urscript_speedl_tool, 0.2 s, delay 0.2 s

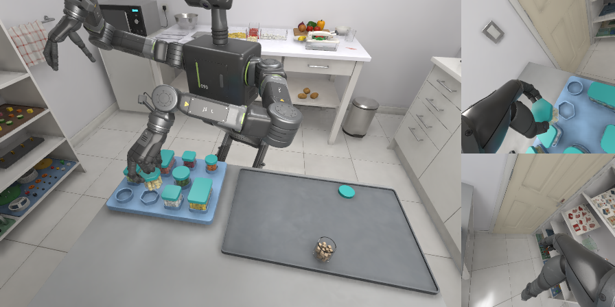R -534 274 800, 0 100 0, -77 0 -63, 96, tips 15 -12 123, 21 106 124, 4 106 125, -13 107 122, -28 104 102. L -239 477 478, 0 100 0, 63 -1 77, 47, tips 15 -14 124, 23 -76 126, 6 -76 125, -10 -42 56, -22 -42 51. Base. Camera 644, 0 65 76, 100 0 0

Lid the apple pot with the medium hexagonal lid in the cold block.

speedl(in_tool([0.002, -0.002, -0.001, 0.00, 0.00, 0.00]), a=5) # right
rq_move(0) # right
set_thumb([0.000, 0.000, 0.000]) # right
set_index([0.000, 0.000, 0.000]) # right
set_middle([0.000, 0.000, 0.000]) # right
set_ring([0.000, 0.000, 0.000]) # right
set_little([0.000, 0.000, 0.000]) # right
speedl(in_tool([0.017, -0.007, 0.087, 0.00, 0.00, 0.00]), a=5) # left
rq_move(170) # left
set_thumb([0.000, 0.000, 0.000]) # left
set_index([0.000, 0.000, 0.000]) # left
set_middle([0.000, 0.000, 0.000]) # left
set_ring([0.000, 0.000, 0.000]) # left
set_little([0.000, 0.000, 0.000]) # left
set_base([0.000, 0.000, 0.00])
